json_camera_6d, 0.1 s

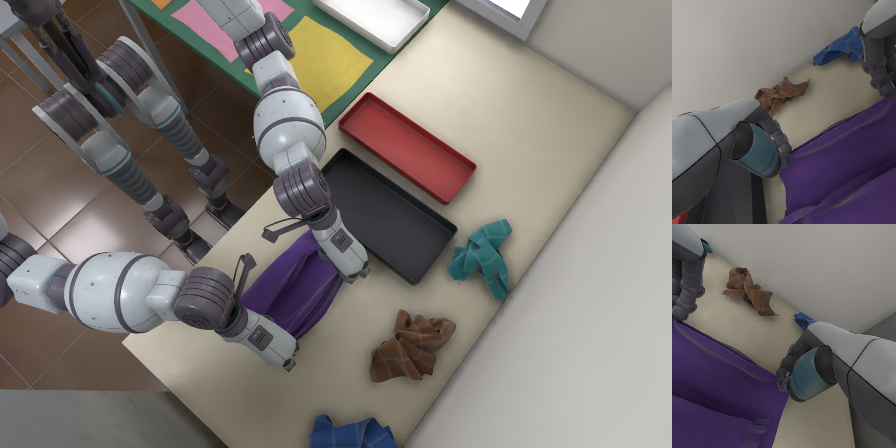R -119 254 973, -1 34 94, 77 60 -21, 0, tips 21 53 151, 29 68 154, 6 65 153. L 14 99 1030, 0 35 94, -78 -59 22, 0, tips 21 -51 151, 30 -69 154, 6 -65 152. Base. Camera 1047, 0 -34 -94
{"right": {"position": [-0.119, 0.254, 0.973], "rotation": [0.633, -0.728, 0.265, 0.774, 0.597, -0.209], "gripper": 0.000, "thumb": [0.021, 0.053, 0.151], "index": [0.029, 0.068, 0.154], "middle": [0.006, 0.065, 0.153]}, "left": {"position": [0.014, 0.099, 1.030], "rotation": [-0.628, 0.728, -0.276, -0.778, -0.589, 0.218], "gripper": 0.000, "thumb": [0.021, -0.051, 0.151], "index": [0.030, -0.069, 0.154], "middle": [0.006, -0.065, 0.152]}, "base": [0.000, 0.000, 0.000]}

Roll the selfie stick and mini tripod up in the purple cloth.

{"right": {"position": [-0.120, 0.253, 0.972], "rotation": [0.633, -0.728, 0.265, 0.774, 0.598, -0.207], "gripper": 0.000, "thumb": [0.024, 0.071, 0.143], "index": [0.029, 0.054, 0.148], "middle": [0.007, 0.061, 0.151]}, "left": {"position": [0.014, 0.098, 1.029], "rotation": [-0.628, 0.728, -0.276, -0.778, -0.590, 0.217], "gripper": 0.000, "thumb": [0.024, -0.071, 0.143], "index": [0.029, -0.055, 0.148], "middle": [0.006, -0.063, 0.151]}, "base": [0.000, 0.000, 0.000]}
